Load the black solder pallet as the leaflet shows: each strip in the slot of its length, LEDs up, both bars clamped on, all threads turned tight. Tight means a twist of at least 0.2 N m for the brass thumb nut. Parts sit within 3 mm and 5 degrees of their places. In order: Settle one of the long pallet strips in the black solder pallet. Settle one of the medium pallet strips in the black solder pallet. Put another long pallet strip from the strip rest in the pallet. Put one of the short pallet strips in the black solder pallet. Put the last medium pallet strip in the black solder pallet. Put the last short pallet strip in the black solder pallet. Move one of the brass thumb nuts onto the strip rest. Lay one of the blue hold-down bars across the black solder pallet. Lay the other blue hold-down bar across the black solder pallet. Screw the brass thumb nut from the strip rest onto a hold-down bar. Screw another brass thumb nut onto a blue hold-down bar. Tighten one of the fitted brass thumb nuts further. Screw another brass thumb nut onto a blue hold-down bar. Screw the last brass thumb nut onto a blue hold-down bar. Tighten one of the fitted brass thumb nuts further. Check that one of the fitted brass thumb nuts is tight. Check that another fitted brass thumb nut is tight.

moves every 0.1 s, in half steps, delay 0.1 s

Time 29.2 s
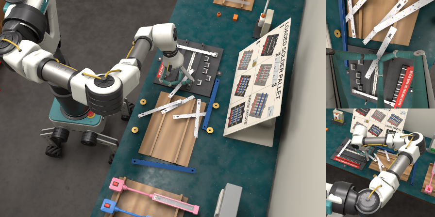C563 R506806437518597486430523567007t500483667i505503667m494504667e449707371

R540482620530622509500e548520593
R543494627529630512500e546528600
R542504626525630513500e545536607
R538514616521622515500e539540603
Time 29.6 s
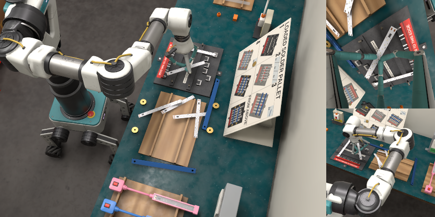C563 R512803455506600494486507599007t500483667i505503667m494504667e456708385

R526528587514590512500e527540580
R516536554508556508500e515536552
R506530526503528503500
hold
